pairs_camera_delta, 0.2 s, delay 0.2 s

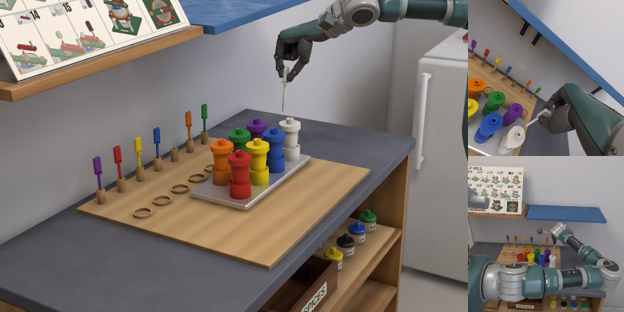R 114 -178 1460, -21 84 50, -83 -43 37, 0, tips 16 37 124, 16 56 125, 6 45 63, -10 43 56, -22 42 51. Base. Camera 613, -2 -92 -38

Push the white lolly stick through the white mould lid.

position x=+4 y=+3 z=-4 rotation rx=+0.0 ry=+0.4 rz=-1.6 thumb thumb_x=+1 thumb_y=+9 thumb_z=-3 index index_x=+1 index_y=-7 index_z=-2 middle middle_x=+0 middle_y=+0 middle_z=+0 ring ring_x=+0 ring_y=+0 ring_z=+0 little little_x=+0 little_y=+0 little_z=+0 | base forward=+0 left=+0 turn_left=+0.0
